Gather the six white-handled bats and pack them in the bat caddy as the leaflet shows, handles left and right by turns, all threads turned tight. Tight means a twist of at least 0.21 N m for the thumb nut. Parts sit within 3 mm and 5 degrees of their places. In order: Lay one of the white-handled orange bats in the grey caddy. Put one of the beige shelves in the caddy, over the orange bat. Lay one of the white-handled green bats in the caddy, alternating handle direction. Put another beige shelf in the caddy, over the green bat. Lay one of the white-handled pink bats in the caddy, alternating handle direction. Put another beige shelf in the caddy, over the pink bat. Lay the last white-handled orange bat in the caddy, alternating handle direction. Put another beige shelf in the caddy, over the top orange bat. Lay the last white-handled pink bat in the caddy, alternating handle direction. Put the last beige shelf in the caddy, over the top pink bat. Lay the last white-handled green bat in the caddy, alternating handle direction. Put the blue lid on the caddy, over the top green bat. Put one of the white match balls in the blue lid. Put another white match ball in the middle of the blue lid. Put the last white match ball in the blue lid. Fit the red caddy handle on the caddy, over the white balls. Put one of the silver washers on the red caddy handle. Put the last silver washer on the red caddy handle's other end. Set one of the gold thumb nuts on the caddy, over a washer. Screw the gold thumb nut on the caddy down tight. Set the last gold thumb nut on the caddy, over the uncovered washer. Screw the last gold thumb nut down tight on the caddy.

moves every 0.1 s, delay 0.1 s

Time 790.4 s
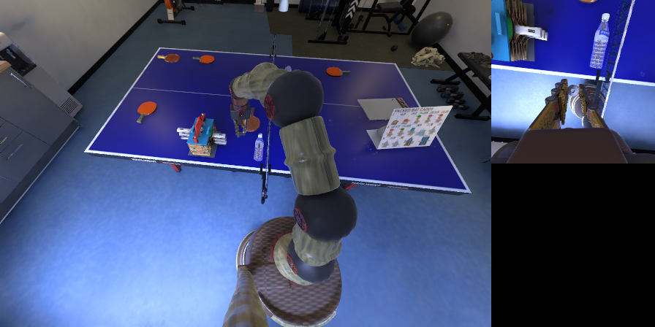C561 R494681401500600500600500505022e528558313 E497560

B522567483
B522565484
B521563484
B520560485
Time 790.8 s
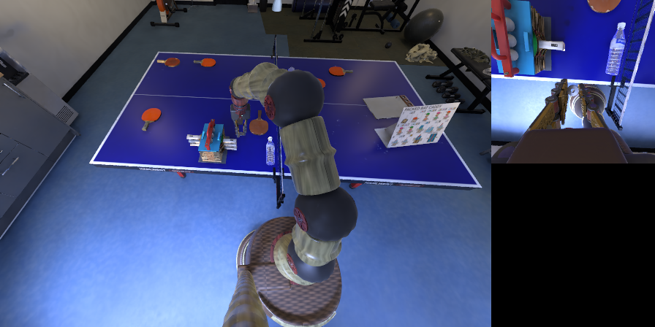C560 R494681401500600500600500505022e528558313 E497560

B519557486
B518554487
B517551487
B516548488
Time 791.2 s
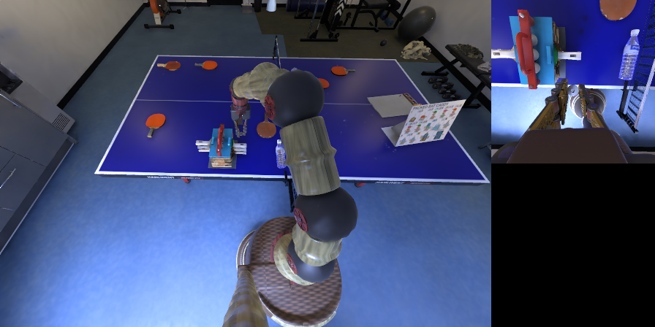C561 R494681400500600500600500505022e527558313 E497560

B514544489
B513540490
B512536491
B510532492
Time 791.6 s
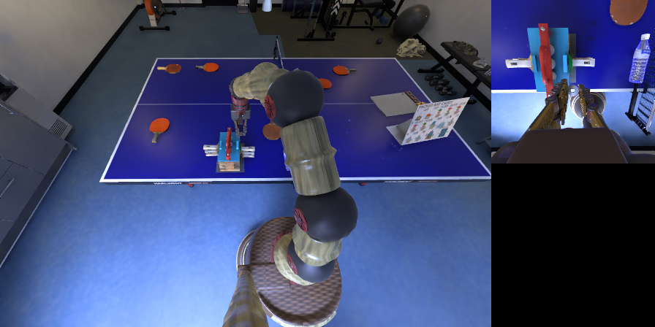C561 R494681400500600500600500505022e527557313 E497560

B509528493
B508523494
B506518495
B504513497
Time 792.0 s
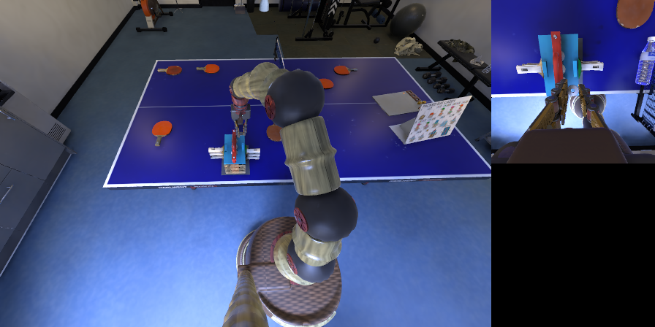C561 R494681400500600500600500505022e526557314 E497560

B503509498
hold
B503502500
B509504500
